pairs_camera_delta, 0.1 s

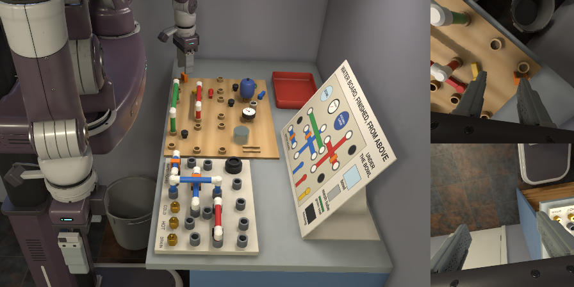R -215 160 710, -4 77 63, -2 -63 77, 94. L -104 -267 1486, -4 79 62, -48 -56 68, 45. Base. Camera 828, 4 -77 -63

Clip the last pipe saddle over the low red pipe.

R: position x=+0 y=-1 z=+0 rotation rx=-0.1 ry=+0.0 rz=+0.0 | L: position x=-5 y=-8 z=+33 rotation rx=+1.2 ry=-4.2 rz=-2.7 | base forward=+0 left=+0 turn_left=+0.0
